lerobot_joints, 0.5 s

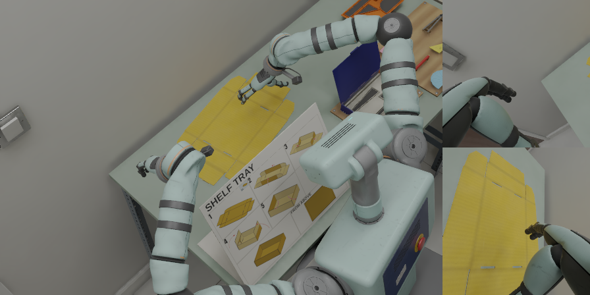R joints 138 82 -130 104 129 -51 -6, 551 -295 932, -3 -26 -96, 64 74 -22, 81, tips 12 -31 89, 18 110 90, 3 110 91. L joints 121 76 -63 106 127 -114 96, 522 197 1147, 0 0 -100, -100 0 0, 81, tips 14 10 103, 18 -89 104, 3 -90 105. Torso joints 150. Base. Camera -54 661 2340, 36 -43 -83, -82 -57 -6
{"right_j1.pos": 137.8, "right_j2.pos": 82.1, "right_j3.pos": -129.8, "right_j4.pos": 103.6, "right_j5.pos": 129.0, "right_j6.pos": -50.9, "right_j7.pos": -6.3, "right_grip.pos": 100, "right_thumb_x.pos": 12.3, "right_thumb_y.pos": -30.5, "right_thumb_z.pos": 89.1, "right_index_x.pos": 17.8, "right_index_y.pos": 109.8, "right_index_z.pos": 90.0, "right_middle_x.pos": 3.3, "right_middle_y.pos": 110.3, "right_middle_z.pos": 90.6, "left_j1.pos": 121.5, "left_j2.pos": 76.5, "left_j3.pos": -63.2, "left_j4.pos": 105.8, "left_j5.pos": 127.2, "left_j6.pos": -114.4, "left_j7.pos": 95.5, "left_grip.pos": 100, "left_thumb_x.pos": 13.6, "left_thumb_y.pos": 10.0, "left_thumb_z.pos": 103.5, "left_index_x.pos": 17.8, "left_index_y.pos": -89.4, "left_index_z.pos": 104.1, "left_middle_x.pos": 3.4, "left_middle_y.pos": -89.7, "left_middle_z.pos": 105.3, "t1.pos": 149.8, "forward.pos": 0.0, "left.pos": 0.0, "turn_left.pos": 0.0}

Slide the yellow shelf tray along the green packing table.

{"right_j1.pos": 137.8, "right_j2.pos": 82.1, "right_j3.pos": -129.8, "right_j4.pos": 103.6, "right_j5.pos": 129.0, "right_j6.pos": -50.9, "right_j7.pos": -6.3, "right_grip.pos": 100, "right_thumb_x.pos": 13.3, "right_thumb_y.pos": -31.6, "right_thumb_z.pos": 89.1, "right_index_x.pos": 17.7, "right_index_y.pos": 109.7, "right_index_z.pos": 90.3, "right_middle_x.pos": 3.3, "right_middle_y.pos": 110.3, "right_middle_z.pos": 90.5, "left_j1.pos": 121.5, "left_j2.pos": 76.5, "left_j3.pos": -63.2, "left_j4.pos": 105.8, "left_j5.pos": 127.2, "left_j6.pos": -114.4, "left_j7.pos": 95.5, "left_grip.pos": 33, "left_thumb_x.pos": 50.5, "left_thumb_y.pos": -85.2, "left_thumb_z.pos": 63.6, "left_index_x.pos": 22.1, "left_index_y.pos": -121.7, "left_index_z.pos": 80.9, "left_middle_x.pos": 3.3, "left_middle_y.pos": -127.7, "left_middle_z.pos": 86.8, "t1.pos": 149.8, "forward.pos": 0.1, "left.pos": 0.1, "turn_left.pos": 0.0}
